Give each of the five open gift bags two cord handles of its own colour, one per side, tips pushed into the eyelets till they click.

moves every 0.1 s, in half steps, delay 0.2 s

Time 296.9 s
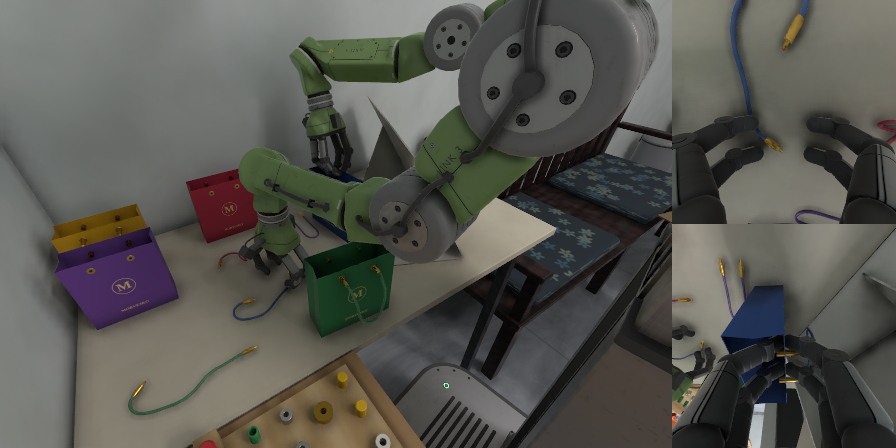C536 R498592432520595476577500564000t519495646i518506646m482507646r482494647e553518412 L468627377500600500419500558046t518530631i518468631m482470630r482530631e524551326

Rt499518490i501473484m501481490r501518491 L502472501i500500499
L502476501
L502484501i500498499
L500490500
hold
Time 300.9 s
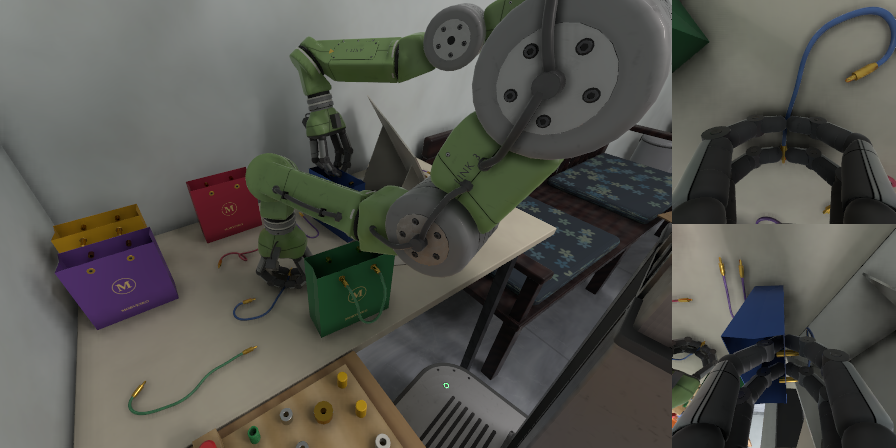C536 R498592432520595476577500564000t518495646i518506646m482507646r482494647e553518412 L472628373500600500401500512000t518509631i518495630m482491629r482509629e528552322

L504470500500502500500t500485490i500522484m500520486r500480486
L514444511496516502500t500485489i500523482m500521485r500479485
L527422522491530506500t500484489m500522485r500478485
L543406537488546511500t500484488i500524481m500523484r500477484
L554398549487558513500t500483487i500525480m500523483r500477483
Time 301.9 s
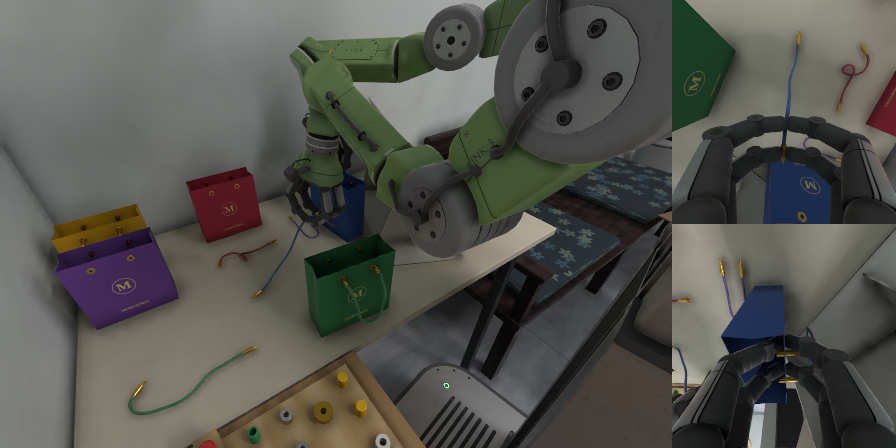C536 R498592432520595476577500564000t518495646i518506646m482507646r482494647e553518412 L488594388483598494424490564000t519508631i518495631m482491630r482509630e532547322

L449514581517518492500
L419544576519508488500r500473478
L419552567516502489500t500480484m500527478
L456536550511500493500
L496516536
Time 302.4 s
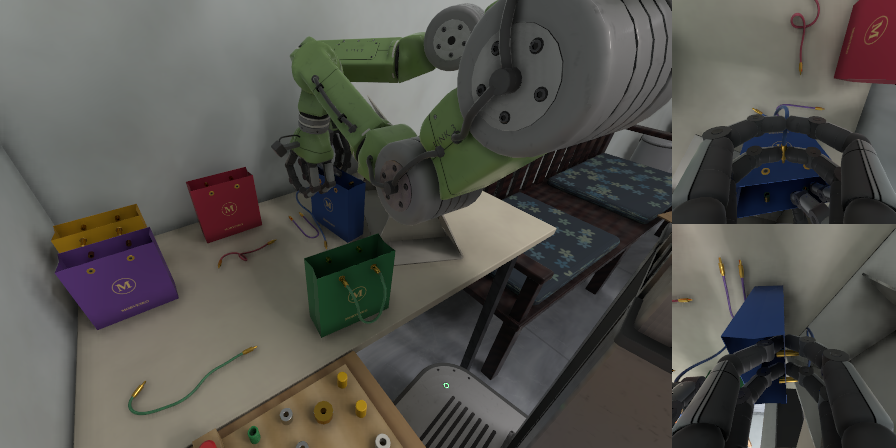C536 R498592432520595476577500564000t518495646i518506646m482507646r482494647e553518412 L480593409487599509438484577000t519508631i518495631m482491630r482509630e526545334

Rt501518491 L513504517504498500500
R504500498
hold
hold
L500500500
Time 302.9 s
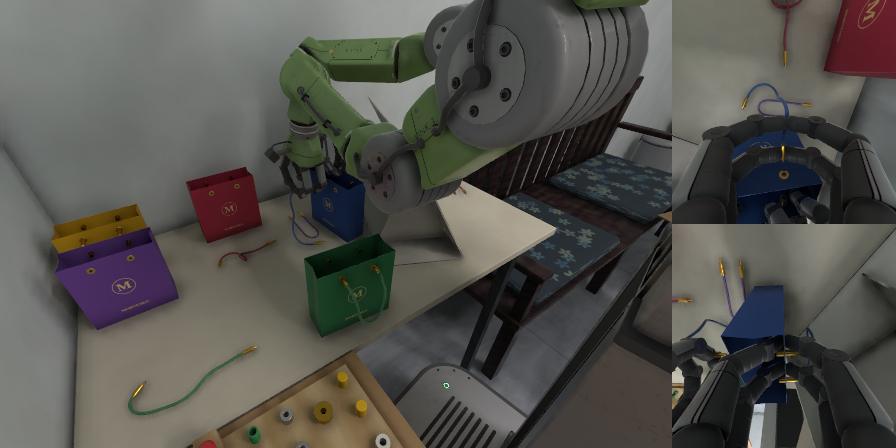C536 R498592432520595476577500564000t518494646i518506646m482507646r482494647e553518411 L478596415489598513437483575000t519508631i518495631m482491630r482509630e522545340

hold
hold
hold
hold
hold
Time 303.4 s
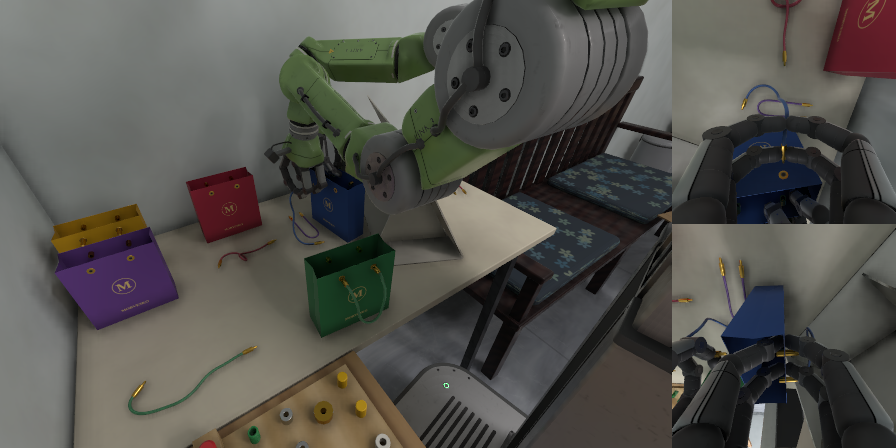C536 R498592432520595476577500564000t518494646i518506646m482507646r482494647e553518412 L478596415489598513437482575000t519508631i518495631m482491630r482509630e522545340

hold
hold
hold
hold
L505498503t500478482i500531471m500530474r500470474
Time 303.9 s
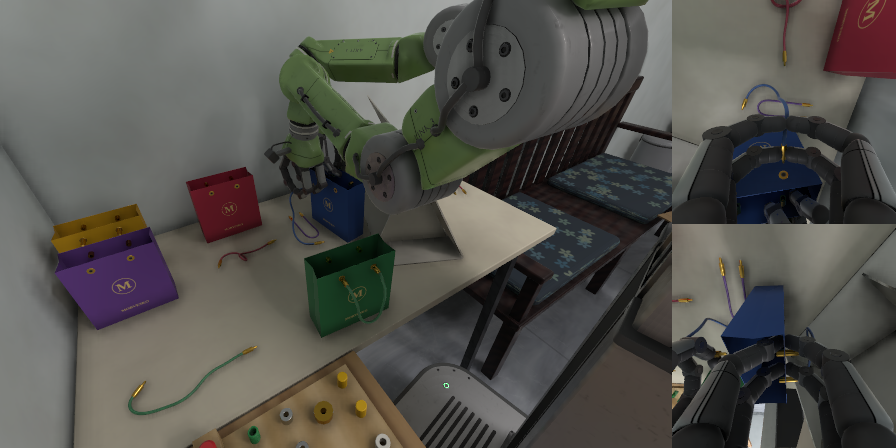C536 R498592432520595476577500564000t518495646i518506646m482507646r482494647e553518412 L478596415489598513437482575000t519508631i518495631m482491630r482509630e522545340

L512498507t500477480i500533468m500531471r500468471
L516498512m500532471
L518498513t499477480
L518498513
L516498512
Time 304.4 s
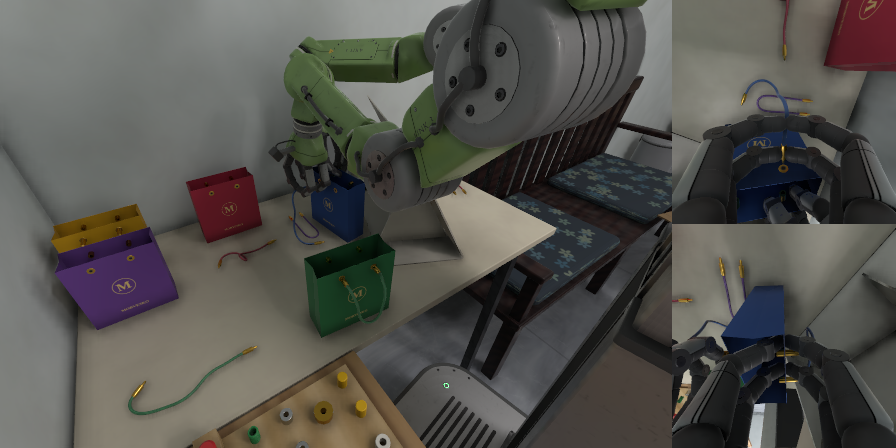C536 R498592432520595476577500564000t518494646i518506646m482507646r482494647e553518412 L480596417489598513437482575000t519508631i518495631m482491630r482509630e522545341

L516496512
L519496515
L521498516
Rm500480490r500515492 L519500515
L514500509
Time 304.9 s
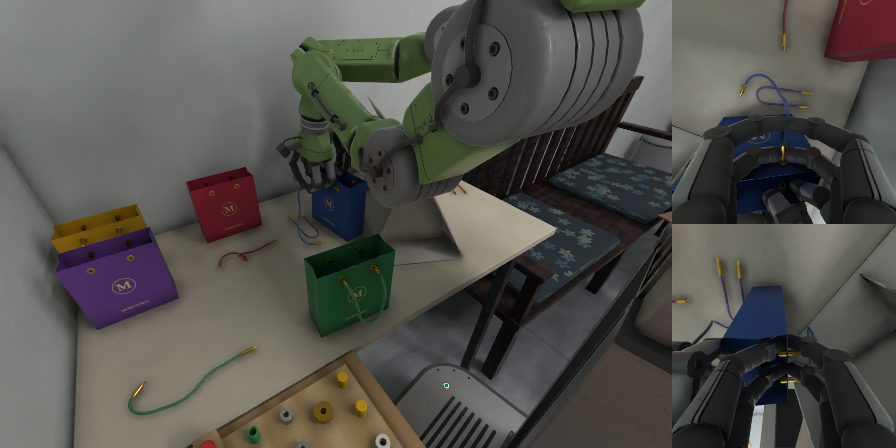C536 R499592433520595477577499564000t518496646i518508647m482509647r482497646e553518412 L484596420488598513437482575000t518508631i518495631m482491630r482509630e523545342

hold
Rt500513492i500473486m500476487r500519488
hold
hold
L506502502
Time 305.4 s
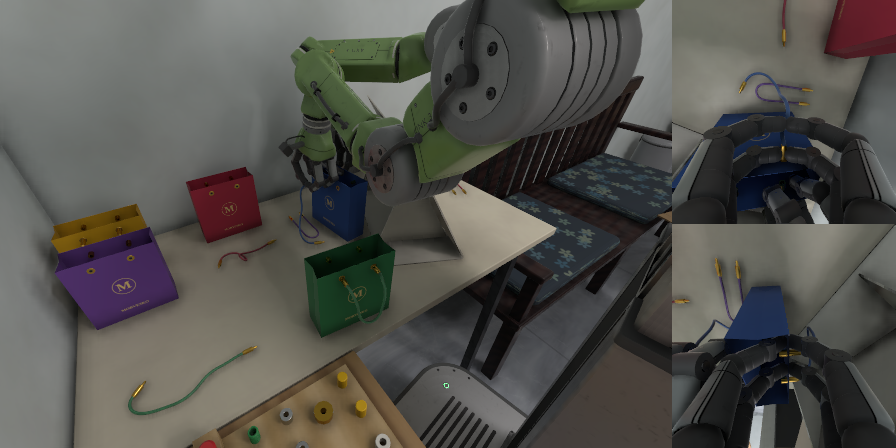C536 R499592433521595477577499564000t518497645i518509647m482510647r482498645e553518412 L484595421488598513437482575000t518508631i518495631m482491630r482509630e523544343

L503502499t501478481i500531470m500531473r500469473
L498502496t501479482i500531471m500530474r500470474
L497502493t500479483i500530473m500529476r500471476
Lt500480483i500529473
Ri500475486m500478489 Li500529474m500528477r500472477
